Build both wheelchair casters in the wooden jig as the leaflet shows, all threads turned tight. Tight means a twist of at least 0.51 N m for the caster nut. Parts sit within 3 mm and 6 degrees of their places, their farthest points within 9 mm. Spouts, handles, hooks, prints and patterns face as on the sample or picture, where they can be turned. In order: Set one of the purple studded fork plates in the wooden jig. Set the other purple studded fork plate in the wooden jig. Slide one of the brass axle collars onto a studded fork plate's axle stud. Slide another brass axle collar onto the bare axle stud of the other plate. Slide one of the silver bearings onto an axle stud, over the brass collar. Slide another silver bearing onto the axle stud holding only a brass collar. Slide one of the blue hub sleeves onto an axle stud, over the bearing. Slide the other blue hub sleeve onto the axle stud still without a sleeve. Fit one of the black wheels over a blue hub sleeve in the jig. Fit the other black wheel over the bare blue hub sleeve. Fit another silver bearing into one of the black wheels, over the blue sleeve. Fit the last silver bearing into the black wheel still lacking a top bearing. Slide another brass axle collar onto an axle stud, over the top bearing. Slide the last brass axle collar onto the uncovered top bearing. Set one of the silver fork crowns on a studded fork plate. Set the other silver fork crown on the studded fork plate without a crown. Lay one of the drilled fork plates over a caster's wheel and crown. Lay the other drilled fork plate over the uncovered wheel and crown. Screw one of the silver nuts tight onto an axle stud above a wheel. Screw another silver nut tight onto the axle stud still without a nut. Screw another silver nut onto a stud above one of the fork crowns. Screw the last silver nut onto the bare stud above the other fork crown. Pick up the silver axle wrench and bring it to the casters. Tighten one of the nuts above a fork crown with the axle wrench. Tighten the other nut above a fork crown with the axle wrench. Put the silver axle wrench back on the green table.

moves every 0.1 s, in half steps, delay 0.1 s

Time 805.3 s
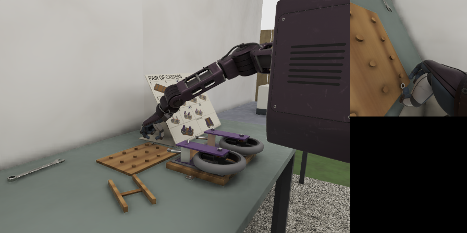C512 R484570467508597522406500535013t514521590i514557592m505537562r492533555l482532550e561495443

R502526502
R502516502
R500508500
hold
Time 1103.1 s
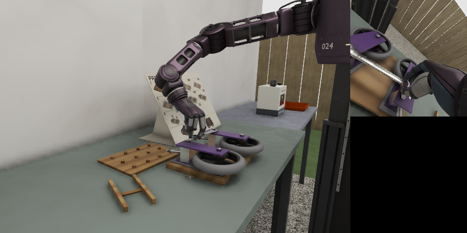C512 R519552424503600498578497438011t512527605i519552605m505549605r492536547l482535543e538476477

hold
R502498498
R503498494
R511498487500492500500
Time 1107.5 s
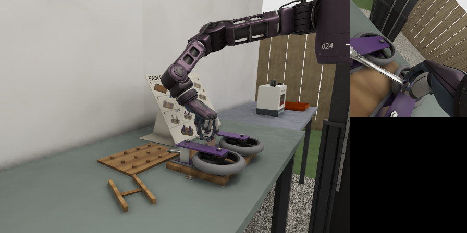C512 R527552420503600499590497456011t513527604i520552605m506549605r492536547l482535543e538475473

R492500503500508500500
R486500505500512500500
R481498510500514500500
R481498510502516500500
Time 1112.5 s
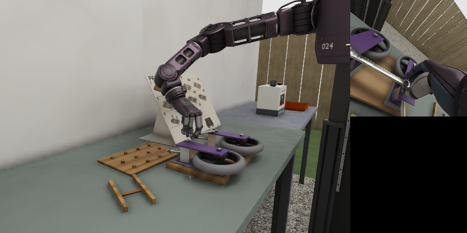C512 R517552427503600498572497431010t512527604i519552605m505549605r492536547l482535543e539475480

hold
R504500502
R502500502
hold
R504500504
R507500505500498502500
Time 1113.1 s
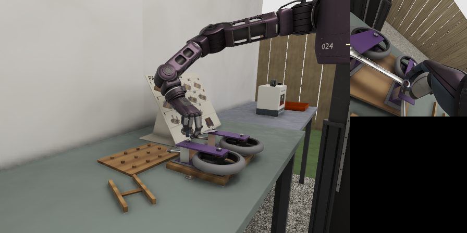C512 R517552427503600498572497431010t512527604i519552605m505549605r492536547l482535543e539476480

R507500507
R507498509
R507498509
R507498507
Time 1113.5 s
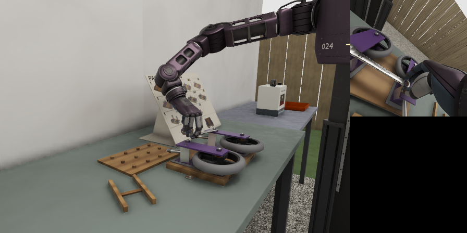C512 R517552428502600498573497431010t512527604i519552605m505549605r492536547l482535543e539475481

R507500507
hold
hold
hold
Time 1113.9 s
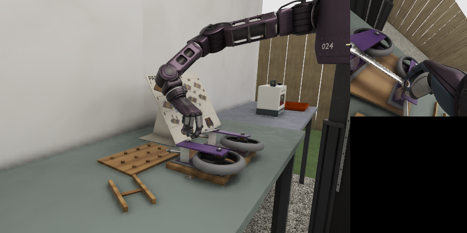C512 R517552429502600498573497431010t512527604i519552605m505549605r492536547l482535543e539475482

R506498501
R508496499
R508494499
R508494499e500490502
Re498492498
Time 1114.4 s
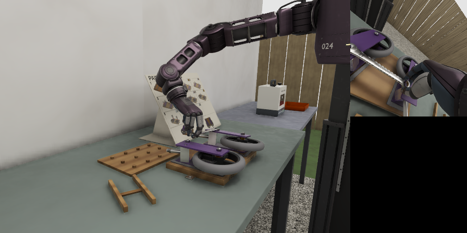C512 R518552429502600498573497431010t512527604i519552605m505549605r492536547l482535543e539475482

R506498501
hold
hold
hold
R504500500
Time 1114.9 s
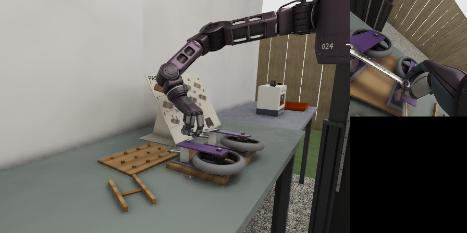C512 R518551429502600498573497431010t512527604i519552605m505549605r492536547l482535543e539474482

R504500498
R502500496
R502500496
R501500494
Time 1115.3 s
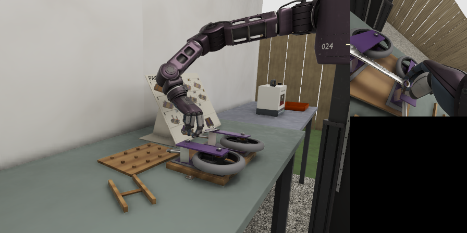C512 R518551428502600498573497431010t512527604i519552605m505549605r492536547l482535543e539474482

R501500494t503516495i498487495
R502500496
R502502496
R502500496
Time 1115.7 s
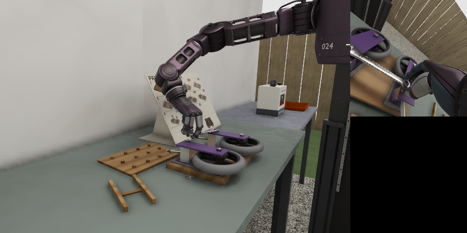C512 R517552427502600498573497431011t512527604i519552605m505549605r492536547l482535543e539475480

R501500494t502513496i499489496m501497499
R499498494t501511497i500491497m501498500
hold
R502498498m500498499
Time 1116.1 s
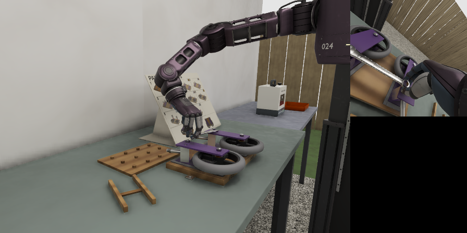C512 R517552426502600498573497431011t512527605i520552605m506549606r492536547l482535543e539475479

hold
hold
R506500495
R507500493502498502500
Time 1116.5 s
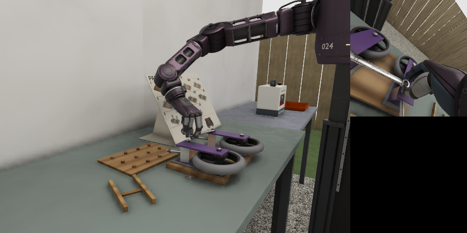C512 R517552426502600498573497432011t512527605i520552605m506549606r492536547l482535543e539475479

R511498491502496502500
R511498489504494504500
R513500487502492504500
R517500486500490502500t503511497
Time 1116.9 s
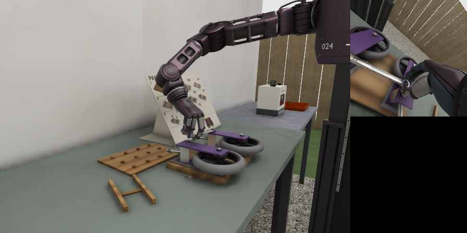C512 R518552424500600500575500434011t511527605i520552605m506549606r492536547l482535543e538474478

R523498484500486500500
R531498483500482500500
R538498480500476500500
R543498482500474500500e497492484
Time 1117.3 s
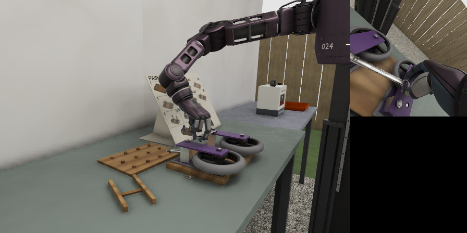C512 R523552421500600500582500443011t512527605i520552605m506549606r492536547l482535543e538474476

R545498484502472500500e496490480
R545498486500472500500
R547498488500472500500
R549498490500472500500
